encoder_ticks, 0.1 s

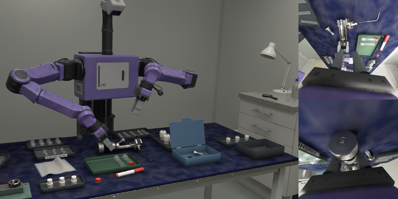R joints 83 69 58 131 -97 -33 -15, 335 -116 31, 9 60 -80, -99 14 0, 46. L joints 79 32 104 111 -53 -98 -1, 400 -12 216, -13 -36 -92, 95 -31 -2, 32. Torso joints 734. Base. Camera 1720 -790 581, -82 53 -20, 54 84 4
2987,2835,2711,3543,950,1675,1883,46,2949,2418,3232,3312,1442,932,2037,32,734,0,0,2048

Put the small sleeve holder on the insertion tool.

2987,2835,2711,3543,941,1675,1894,36,3000,2428,3215,3191,1566,777,1907,32,733,0,0,2048
